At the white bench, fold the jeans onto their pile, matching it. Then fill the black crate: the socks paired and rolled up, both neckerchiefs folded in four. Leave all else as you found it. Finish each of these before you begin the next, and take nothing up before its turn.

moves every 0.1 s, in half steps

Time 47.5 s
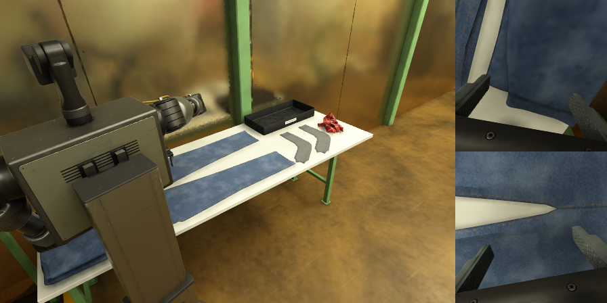C533 R398716548500600500426500433110e453623546 L305707477500600500426500432110e333678409

hold
B500500498
B500500494
B500500488
B500500481
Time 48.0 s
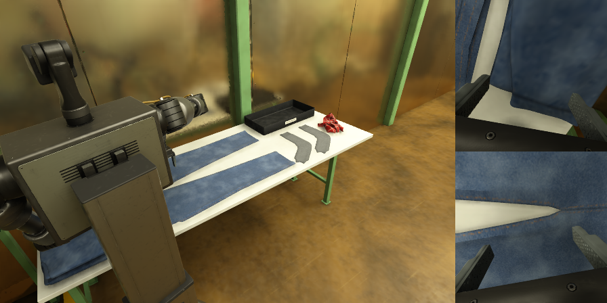C533 R401716548500600500424500435110e455623545 L307707479500600500425500434110e333678410

B500500474
R503500500 B500500469
B500500464
L501500501 B500500458
B500500452
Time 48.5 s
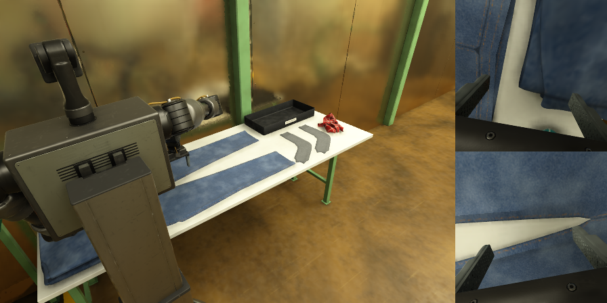C533 R421716547500600500416500445110e473623538 L318707492500600500416500445110e335678419

R503500500 B500500447
B500500442
B500500438
B500500435
L501498499 B500500431
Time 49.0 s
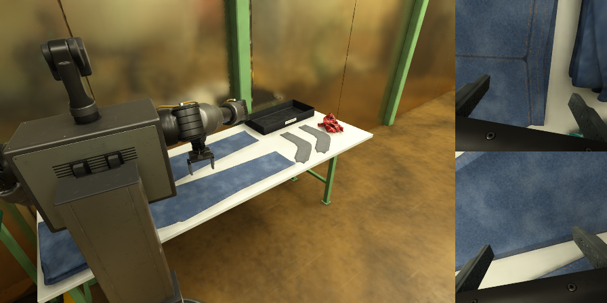C533 R455716540500600500406500466110e503623520 L342707510500600500406500466110e342678435

B500500427
B500500423
B500500421
B500500419
L500500500 B500500417
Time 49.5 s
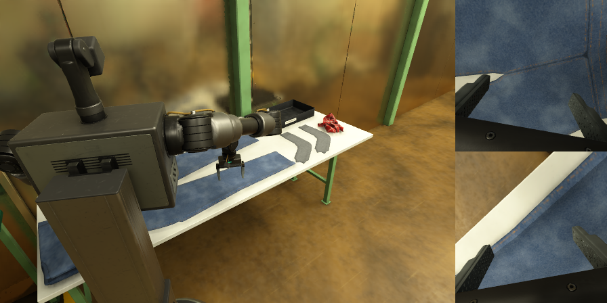C533 R495716520500600500400500495110e533623487 L378707524500600500400500495110e355678452

R500498497 B500500415
B500500416
B500500415
B500500414
B500500415
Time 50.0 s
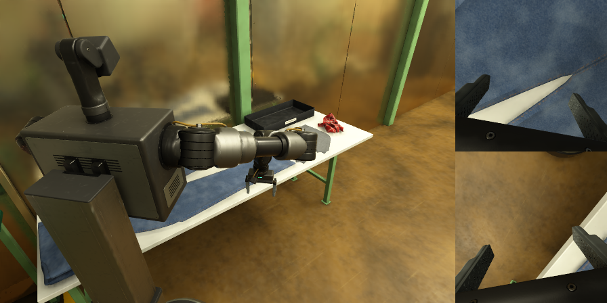C533 R529716486500600500404500527110e555622443 L419707527500600500404500527110e374678467

B500500416
B500500418
B500500420
B500500423
B500500425
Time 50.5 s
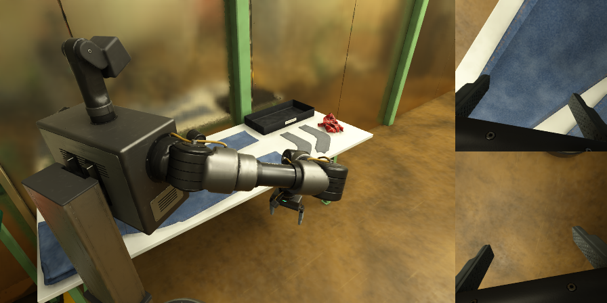C533 R549716445500600500416500555110e561622396 L457707518500600500416500554110e396678473

R499500501 B500500428
B500500432
B500500435
B500500440
B500500445
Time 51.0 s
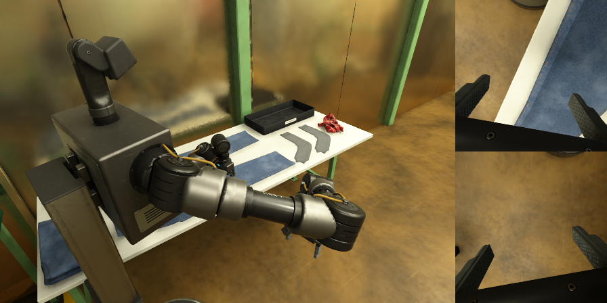C533 R556716409500600500432500574110e555623358 L485707502500600500432500573110e415678474

B500500450
L499500501 B500500455
R500498503 B500500461
B500500466
L499500501 B500500472
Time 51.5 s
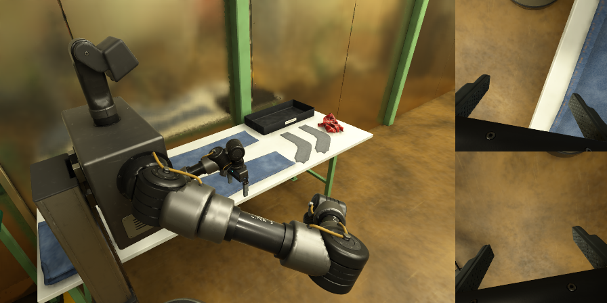C533 R556716387500600500444500583110e546622334 L499707489500600500444500583110e427678472

B500500479
R499500501 L497500503 B500500485
R500500503 B500500491
B501500496
B506500499
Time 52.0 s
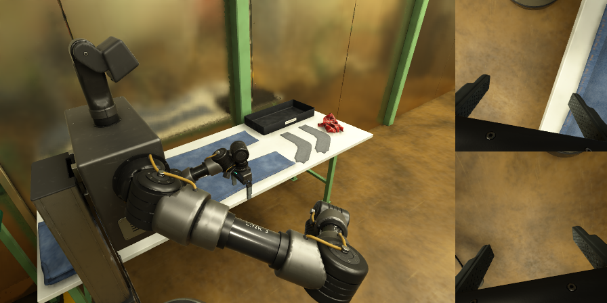C533 R555716381500600500448500585110e543623327 L503707486500600500448500585110e431678471

B516500501
B527500501
B538500501
B547500501
B554500501
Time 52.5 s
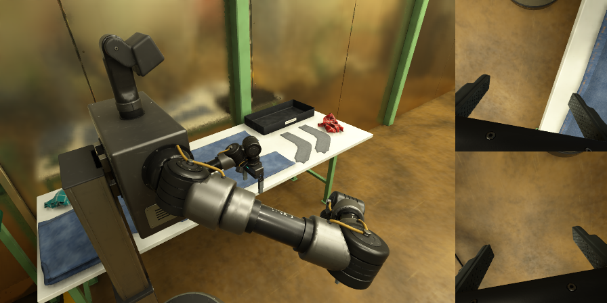C533 R572716392500600500448500585110e557623336 L519707496500600500447500585110e445678479

B561500500
B564500500
B566500500
B566500501
B566500501
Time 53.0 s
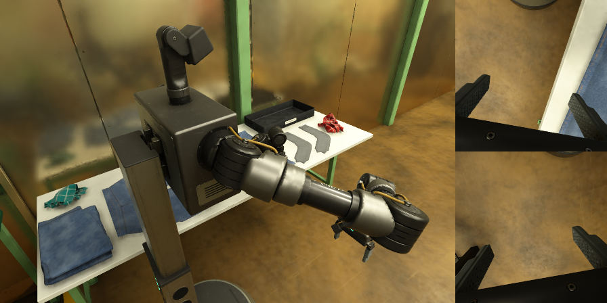C533 R602716410500600500448500585110e587623355 L549707515500600500447500585110e474678497

B562500500
B557500500
B549500501
B540500501
B531500500
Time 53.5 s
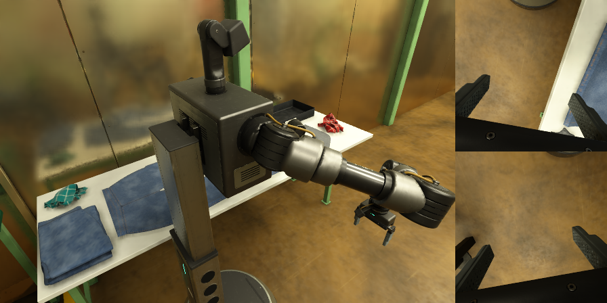C533 R625716425500600500447500585110e611623370 L572708529500600500447500585110e499678513

B520500500
B510500500
B503500502
B501500508
B503500515
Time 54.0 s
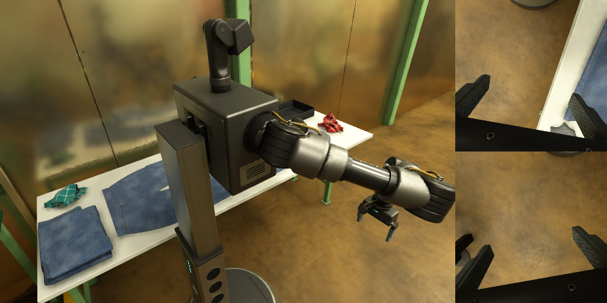C533 R628716428500600500447500585110e617623374 L574707532500600500446500584110e503678516

R500500503 B506500522
R503502506 B508500528
L501502504 B509500535
B510500542
R497498500 L496498501 B512501547
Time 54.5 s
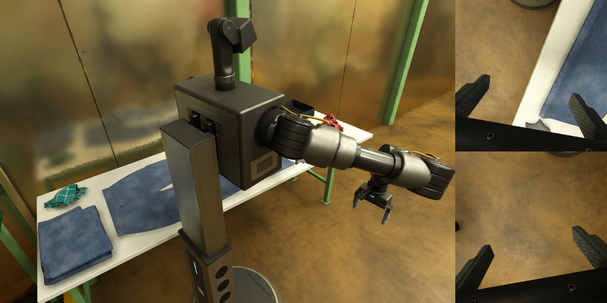C533 R633716451500600500436500577110e628623393 L566707547500600500436500577110e498678521

R497498503 B514501552
B515501557
B516501561
B518501567
L497500500 B519501571
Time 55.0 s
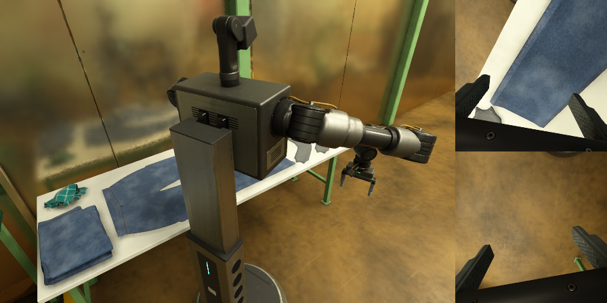C533 R634716492500600500420500560110e642623433 L547707569500600500420500560110e487678528

B519501575
B520502578
B521502580
B522502581
R499500501 B522502581
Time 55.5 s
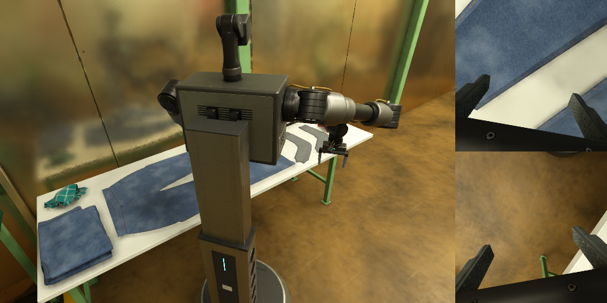C533 R624716538500600500407500536110e647623488 L519707589500600500407500536110e471678533

B522502583
B522502584
B522502583
B521502582
B521502581
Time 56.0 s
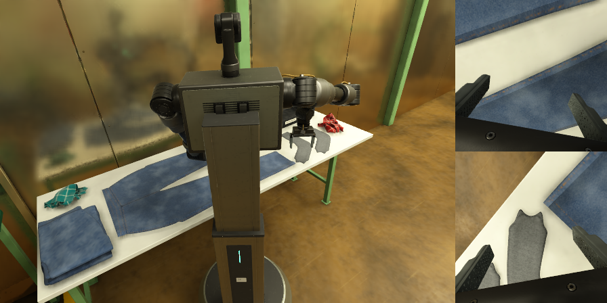C533 R592716591500600500400500502110e633623546 L476707602500600500400500501110e452678534

B521502579
B521502578
B520502575
B519502571
B517502567
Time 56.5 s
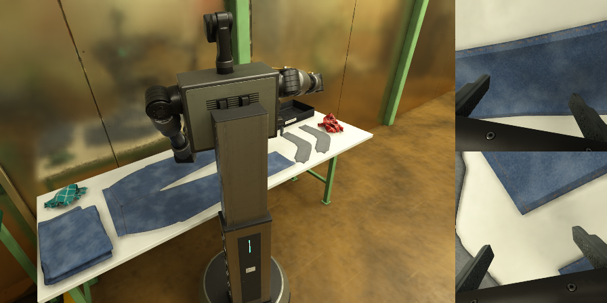C533 R554716624500600500404500473110e606623593 L440707602500600500404500473110e436678529

B516502563
B515502557
R501498499 B514501553
B513501548
B511501543
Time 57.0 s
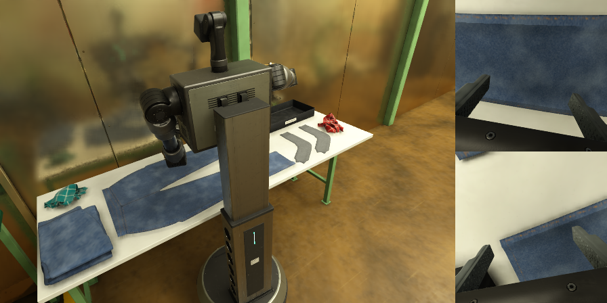C533 R522716640500600500411500454110e578623622 L414707595500600500411500454110e425678523

R501498499 B509501537
L501498499 B508501531
L503498500 B506501524
R503500500 B504501517
L504500501 B502501511
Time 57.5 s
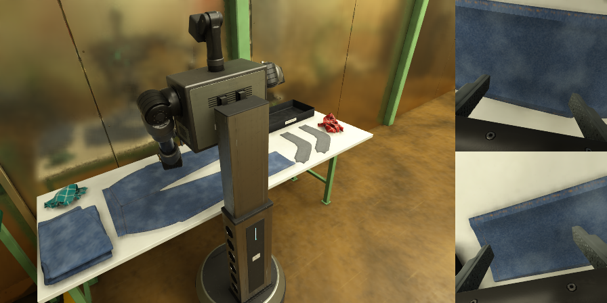C533 R507716645500600500416500446110e562623633 L404707590500600500416500446110e421678519

R504500499
hold
hold
hold
hold
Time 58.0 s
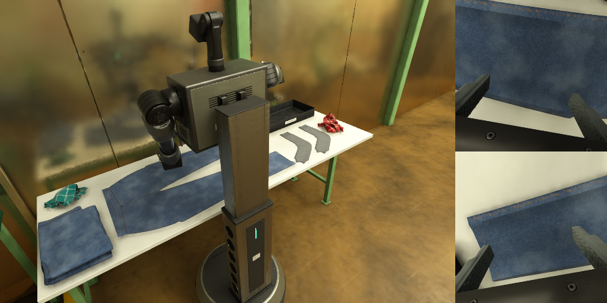C533 R507716645500600500416500446110e561623634 L404707590500600500416500446110e421678518

B500500500
L497498506503502503500
L492494520506508508500
L482490538511514517500
L475484557517522523500
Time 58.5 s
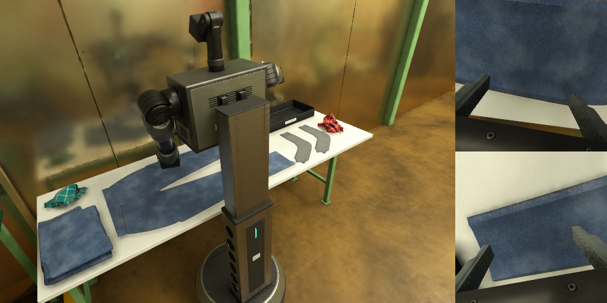C533 R507716644500600500416500446110e561623634 L401706595492600506413496451110e418677519

L469480574523530531500
L469474591528540537500
L470470598530548541500
L478468602528556542500
L483474602527564544500
